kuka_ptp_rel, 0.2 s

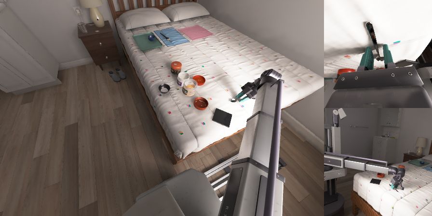R joints -33 189 189 14 -104 46, 644 433 18, -33 7 -94, -21 -98 0, 26. Torso joints 321. Base. Camera -17 234 588, 22 50 -84, 92 -40 0

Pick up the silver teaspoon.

GRIP(12.2)
